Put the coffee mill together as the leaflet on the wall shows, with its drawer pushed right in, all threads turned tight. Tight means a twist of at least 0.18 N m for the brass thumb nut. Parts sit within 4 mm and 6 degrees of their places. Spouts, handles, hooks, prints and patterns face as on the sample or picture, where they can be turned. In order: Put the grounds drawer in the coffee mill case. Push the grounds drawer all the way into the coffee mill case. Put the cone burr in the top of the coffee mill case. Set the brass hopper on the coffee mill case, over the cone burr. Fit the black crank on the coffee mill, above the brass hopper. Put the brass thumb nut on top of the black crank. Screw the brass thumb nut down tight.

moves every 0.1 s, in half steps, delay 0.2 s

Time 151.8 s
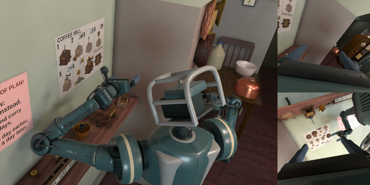C531 R584660506400508499500485401110e641728488 L500626493536507593590471468110e426671426

hold
B500501503
B500503511
B499505522
B499507533
B499510543
B498512552
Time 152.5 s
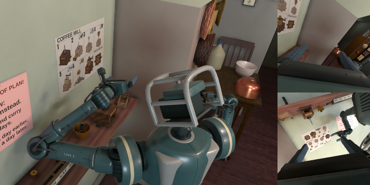C531 R578660506400508494504485401110e637728490 L495626489532508595591471472110e425671421

B497514560
B497516566
B498517572
B497518576
B497518578
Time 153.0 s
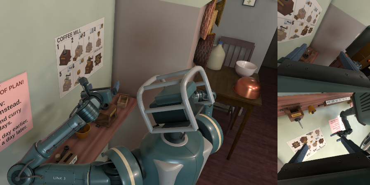C531 R549660504405508470529485405110e608728503 L473626466507507599595471495110e421671381

B497518577
B497517576
B497517574
B497516570
B497515564
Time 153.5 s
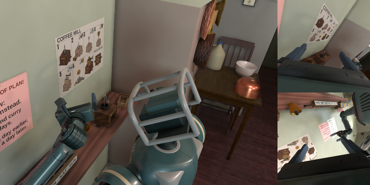C531 R519660493416508446553485416110e580728508 L456626437481507598593471521110e427671345

B498513556
B499511548
B499509538
B499507528
B499504518
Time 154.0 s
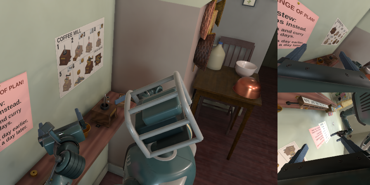C531 R496660477431508428571485431110e549728505 L447626408459507591586471542110e443671308

hold
hold
hold
hold
hold
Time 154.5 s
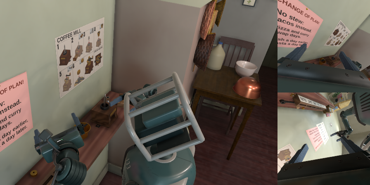C531 R494660475433508426573485433110e546728504 L447626404456508589585471544110e446671304

R500496500 L500496500
R500488500e500488500 L500488500e500488500
R500476500e500476498 L500476500e500474498
R500464500e500464500 L500464500e500464500
R500454500e499454506 L500454500e497456504
R500450500e499452508 L500450500e497452506
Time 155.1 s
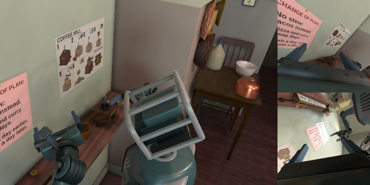C531 R494657474433508426573485433110e546725505 L447622404456507589585471544110e446668304

R500456500e500456502 L500456500e498456502
R500458500e500458502 L500458500e500458500
R500462500e500462500 L500460500e500462500
R500462500e498462500 L500462500e500462500
R500464500e500464498 L500464500e500464498
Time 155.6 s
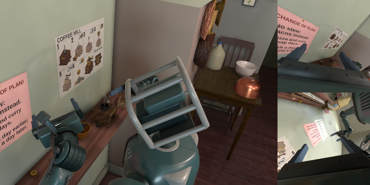C531 R494643474433508426573485433110e546710506 L447609404456508589585471544110e445654305

R500462500e500462498 L500462500e500462498
R500460500e500460500 L500460500e500460500
R500460500e500460500 L500460500e500462500
R500462500e500462498 L500462500e500462498
R500462500e500462498 L500462500e500462498
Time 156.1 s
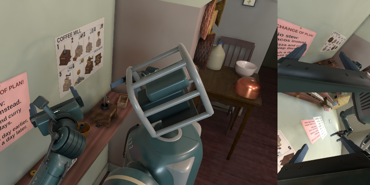C531 R494632474433508426573485433110e545699506 L447598404456507589585471544110e445643305

R500462500e500462498 L500462500e500462498
R500468500e501466492 L500468500e503466496
R500480500e502478488 L500480500e505476493
hold
hold
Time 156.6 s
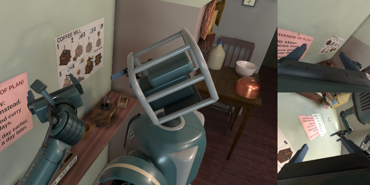C531 R494622474433508426573485433110e546690504 L447588404456507589585471544110e446634304

hold
hold
hold
R504496499491494495500
R510494500481488489497
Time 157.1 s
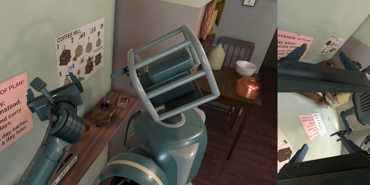C531 R494622474433508426573485433110e546690504 L447588404456507589585471544110e446634304

R516492500467480481500
R522488499453472474500
R528484502442464467500
R529480509435460462495
R527476518432458459500
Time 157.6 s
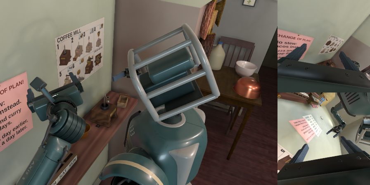C531 R498620474448494415578455456107e548693501 L447588404456507589585471544110e446634304

R522474528432458459497
R510474538432462457500
R499476548432464455497
R483482556430468453500
R464488559431472449497
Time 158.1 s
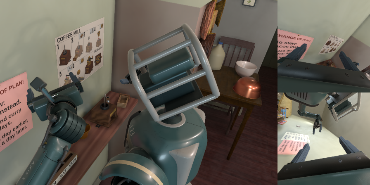C531 R503614480470458415558421519099e552696496 L447588404456507589585471544110e446634304

R445494564431480447500e533506483
R425504567432488445496e536500487
R404518568432502443500e547492497
R392530566436516441495e551484512
R395538561448532447500
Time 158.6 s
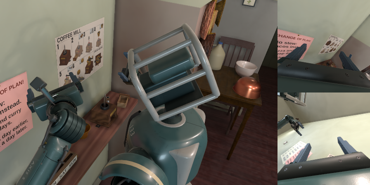C531 R491611497456427447510437577089e562698491 L447588404456507589585471544110e446634304

R402542556459544451495
R421540550472554457500
R448530547487564466500
R467524543497568469495
R483528544508572463500e500420577
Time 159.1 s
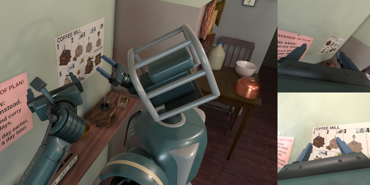C531 R463622515415447506522475594079e574686504 L447588404456507589585471544110e446634304

R500534551515574454497e487418573
R512542554519570442500
R519550558520562434500
R523558558519552428500
R527564559516544422500
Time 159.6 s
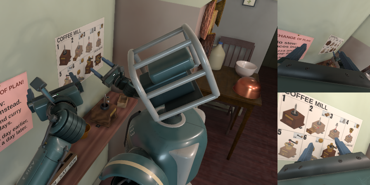C531 R461631526419475553558450565071e572669519 L447588404456507589585471544110e446634304

R529566559513536417500
R533566560511528415500
R535566558506520412500
R537566558500514411500
R540566557494506410500
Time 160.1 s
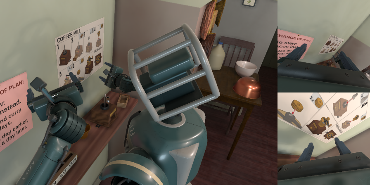C531 R469650544445520581514407533071e567653528 L447588404456507589585471544110e446634304

R544566557488498411500
R544566557479490412500
R544570557473484417500
R541574559463476423500
R543578561454468430500
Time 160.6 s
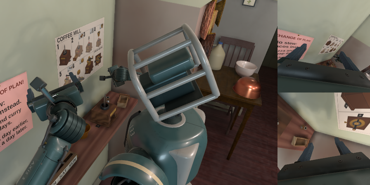C531 R480668560480561577440431539071e564648530 L447588404456507589585471544110e446634304

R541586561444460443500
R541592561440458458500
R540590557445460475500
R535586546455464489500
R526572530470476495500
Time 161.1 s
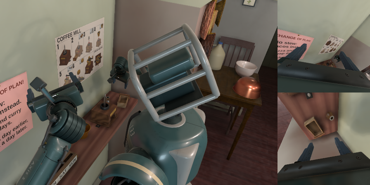C531 R492692577503593536405492529071e559650530 L447588404456507589585471544110e446634304

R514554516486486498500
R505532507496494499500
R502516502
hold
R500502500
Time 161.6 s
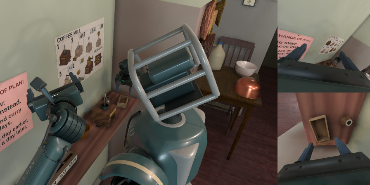C531 R496706583502599517401500514071e555653529 L447588404456508589585471544110e446634304

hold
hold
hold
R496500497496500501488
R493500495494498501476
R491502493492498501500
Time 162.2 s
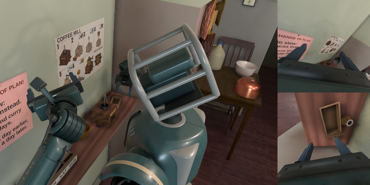C531 R496707583502599517401500514071e555653529 L447588404456507589585471544110e446634304

R491502491490498500475
R491502491490498500500
R489502490490498502481
R487502490490498502500
R489500490490498500492
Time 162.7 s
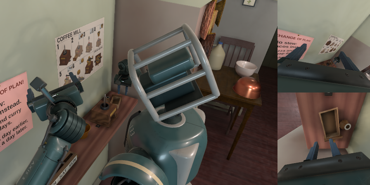C531 R494707581501600508401500512029e551654529 L447588404456507589585471544110e446634304

R491500491490498500500
R495502493492498501500
hold
R498500498
hold
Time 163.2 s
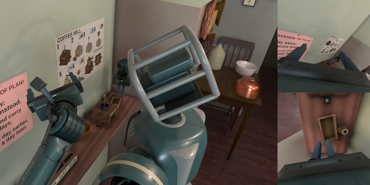C531 R492708579500600499401500511017e547655529 L447588404456507589585471544110e446634304

R500500500
hold
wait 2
R500510500
R502522502
R502534500
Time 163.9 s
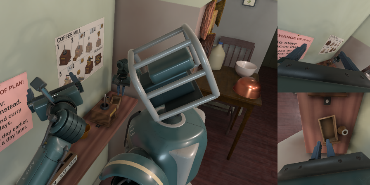C531 R492708578500600500401500511017e547655529 L447588404456507589585471544110e446634304

R500538500
R498536500
R500530500
R500522500
R500514500
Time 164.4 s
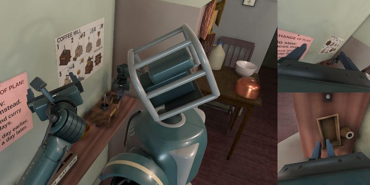C531 R492717579500600499401500511017e546658528 L447588404456507589585471544110e446634304

hold
hold
R500498500500500500483
hold
hold
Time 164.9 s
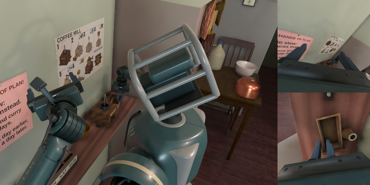C531 R492719578500600499401500510017e546659527 L447588404456507589585471544110e446634304

hold
hold
hold
R500486500
R502468498500502500500
R514452488500514500500
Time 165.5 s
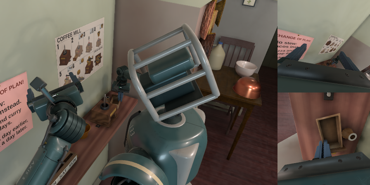C531 R492719578501600499401501510003e546658527 L447588404456507589585471544110e446634304

R530450474500528500500
R553470458500546502500
R567492444500560502500e611442503
R575500437498568502500e605394504
R571502432498572502500
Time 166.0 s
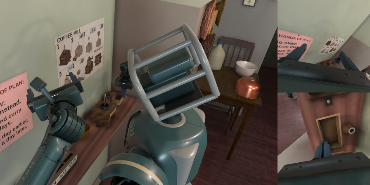C531 R501709572500600501407500537003e566650529 L447588404456507589585471544110e446634304

R562504427498572502500
R554504423498572502500
R542506424496574501500
R526508423496574501500
R506508420498574500500
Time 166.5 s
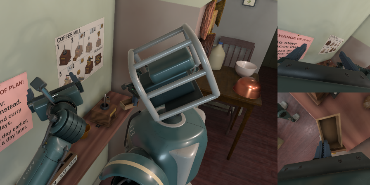C531 R518710552500600501450499586003e576613527 L447588404456507589585471544110e446634304

R489508415498572500500
R472510409498570502500
R465512403498568502500
R458512406498550500500
R452510418498530500500
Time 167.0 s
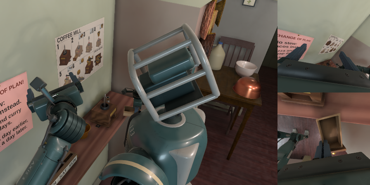C531 R516713528500600500515500599003e575612527 L447588404456507589585471544110e446634304

R453508448500516500500
R459508477500508500500
R471506493
R484502500
hold
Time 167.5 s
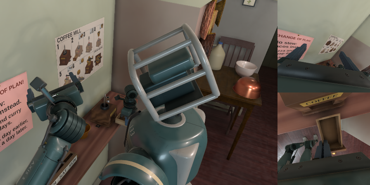C531 R506715513500600500535500594003e576637529 L447588404456508589585471544110e446634304

hold
R500500500
hold
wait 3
R498500500
R494500501
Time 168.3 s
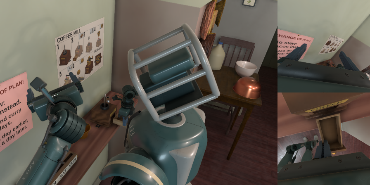C531 R504715513500600500535500594003e575643528 L447588404456507589585471544110e446634304

R492500501
R492500501
R490500502500500498500
R489500504
R491500505
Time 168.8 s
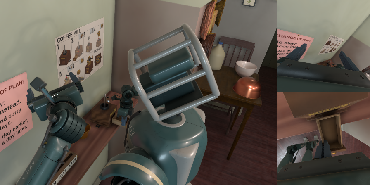C531 R502715514500600500535500594003e574646528 L447588404456507589585471544110e446634304

R491500503
R491500503
R491500503
R491500503
R493500503500500502500
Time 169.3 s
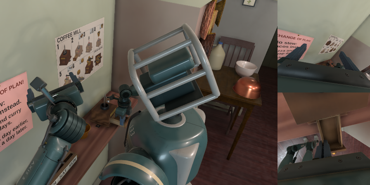C531 R499715515501600500536500593003e572652527 L447588404456507589585471544110e446634304

hold
hold
R487498506
R472498510
R463500515
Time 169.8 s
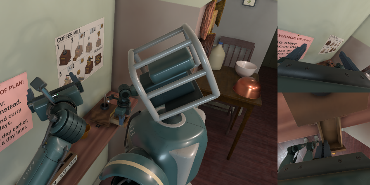C531 R498715515501600499536500593003e571653527 L447588404456507589585471544110e446634304

R461500514
R461498514
R463498515
R470498511
R478498509
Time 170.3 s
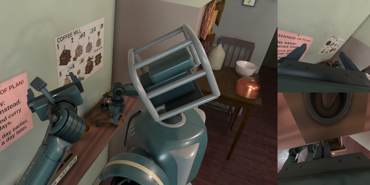C531 R489715519501600499536500593003e563662525 L447588404456507589585471544110e446634304

R487498506
hold
hold
hold
R498500500500500500512
hold
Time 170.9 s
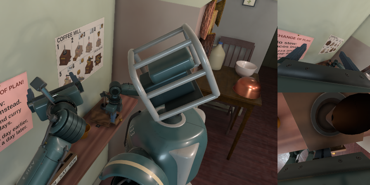C531 R486715520501600499536500593003e560663525 L447588404456507589585471544110e446634304

hold
hold
hold
hold
R500484500
R502466500500500502500
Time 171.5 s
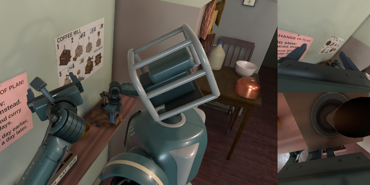C531 R486715520501600499536500593015e560664525 L447588404456507589585471544110e446634304

R508452501501500506500
R518452501505500509495
R530470501508500515500e562420516
R540492502509500520500e574368518
R542500503509500522500
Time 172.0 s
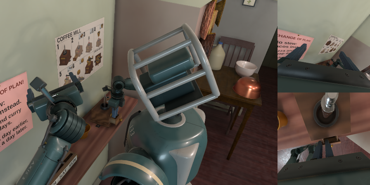C531 R490705520493600503536500593010e568653528 L447588404456507589585471544110e446634304

R540504500508500524500
R541506498510498526500e517332480
R541512498508498524490
R530530501503500517500
R514544500503500509500
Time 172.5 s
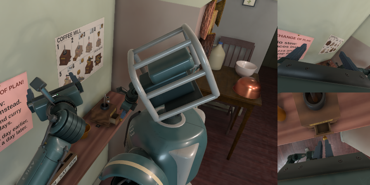C531 R501707520474596511535499593010e576616527 L447588404456507589585471544110e446634304

R495542505501500504500
R482530509
R476514510
R474504510
R470498511
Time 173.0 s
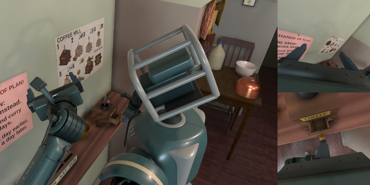C531 R501716521468594511536501593000e577619528 L447588404456507589585471544110e446634304

R470496511
R474496510
R483498507
hold
R493498503
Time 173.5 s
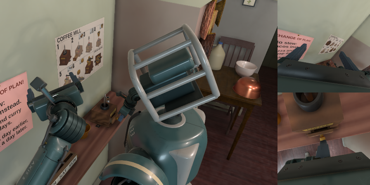C531 R495716523469594511536500593000e577626529 L447588404456507589585471544110e446634304

hold
hold
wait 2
R491498503
R489498504
R487498506
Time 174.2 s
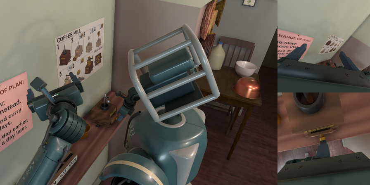C531 R495716523468594512536500593000e576627529 L447588404456507589585471544110e446634304

R487496506
R487496506
R483496507
R498500500500500500500
R500496502502500502500
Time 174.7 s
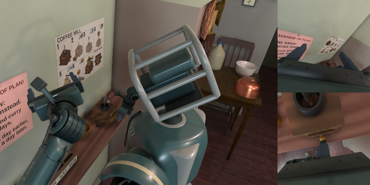C531 R494716524470595511536500593000e576631529 L448588404456507589585471544110e446634304

hold
hold
hold
hold
R509488495502500502500
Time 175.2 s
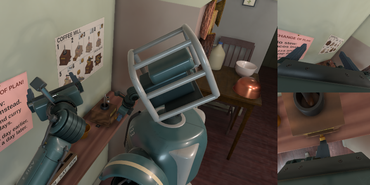C531 R494716524469594512536500593000e576630529 L447588404456507589585471544110e446634304

R523480495502502502510
R529476521500510502500
R524474554498520502521
R508476590500528500500
R490480614500532500514
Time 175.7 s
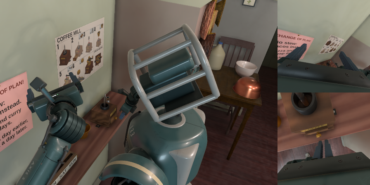C531 R498712527469594514541500591013e577620528 L447588404456507589585471544110e446634304

R475484622500534502500
R463484618500532502507
R447486609500526500500
R432490599500522500500
R424496583500518500500
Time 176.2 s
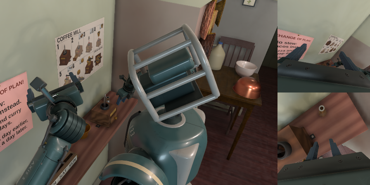C531 R492707558473594522565501576037e576627529 L447588404456507589585471544110e446634304

R422496569502514498503
R435502551502508498500
R456510534502504498500
R479514519
R491510507502502500500
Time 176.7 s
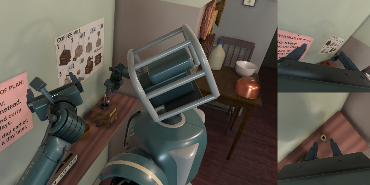C531 R472707577477594525575501566040e550659527 L447588404456508589585471544110e446634304

R498506500
hold
R500500500
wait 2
R500514502
R498526502
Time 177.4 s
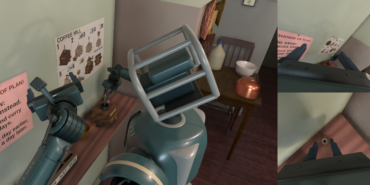C531 R471708578477594526575501566040e549660527 L447588404456507589585471544110e446634304

R498536500
R498536500
R500526500
R500514500
hold
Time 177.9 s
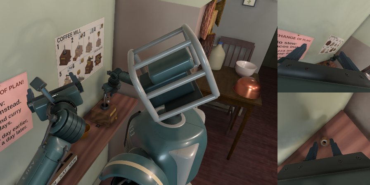C531 R471716578477594526575501566040e548663526 L447588404456507589585471544110e446634304

R500502500
R500500500500500500469
hold
hold
hold
